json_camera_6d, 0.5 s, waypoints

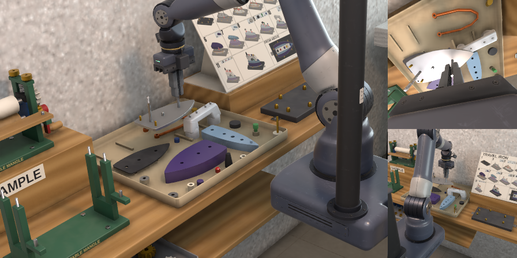R -46 -105 1797, 8 89 44, 73 -35 59, 7. Base. Camera 850, -8 -90 -44
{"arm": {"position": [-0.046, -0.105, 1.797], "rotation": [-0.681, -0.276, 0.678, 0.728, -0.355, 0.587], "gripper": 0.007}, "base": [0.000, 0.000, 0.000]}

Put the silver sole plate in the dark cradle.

{"arm": {"position": [0.138, -0.144, 1.839], "rotation": [-0.680, -0.273, 0.680, 0.729, -0.351, 0.588], "gripper": 0.000}, "base": [0.000, 0.000, 0.000]}
